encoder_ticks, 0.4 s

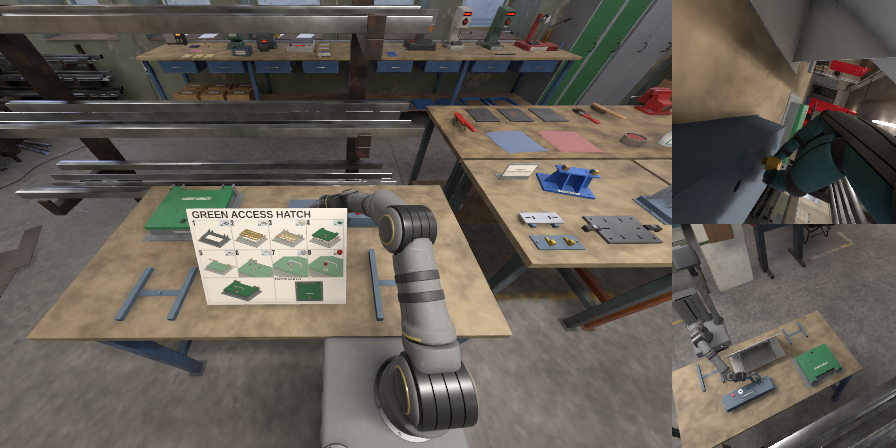R joints -4 55 14 74 -107 -44 -4, 617 278 72, 71 41 -57, -50 87 0, 5, tips 13 26 104, 13 50 106, 6 37 56. Torso joints 589. Base. Head 0 49. Camera 18 159 678, 66 0 -75, 0 -100 0
2001,2672,2204,2892,835,1543,2004,5,13,26,104,13,50,106,6,37,56,589,0,0,2048,2048,2603

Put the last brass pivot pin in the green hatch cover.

1994,2626,2192,2899,818,1529,2052,0,13,31,103,14,44,104,6,37,55,589,0,0,2048,2047,2602
